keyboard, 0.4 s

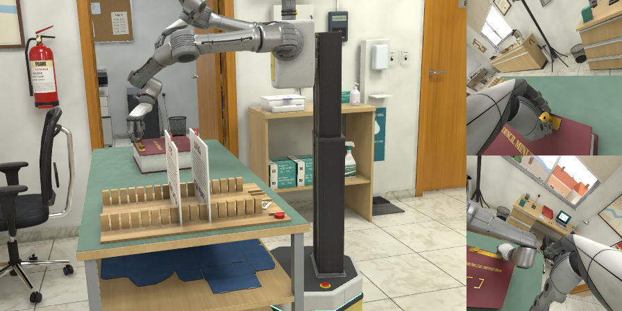R -260 50 2167, 0 100 0, -100 0 4, 104, tips 9 -10 133, 25 112 135, 7 113 135, -11 113 131. L -415 386 2041, 0 100 0, 44 0 90, 17, tips 16 -34 134, 25 -66 136, 7 -68 135, -11 -44 65. Base. Camera 1333, -1 23 97, 100 3 0

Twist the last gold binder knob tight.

L> d1 f1 w1 e50 x15 thumb 0 -1 0 index 0 1 -1 ring 0 -1 -3
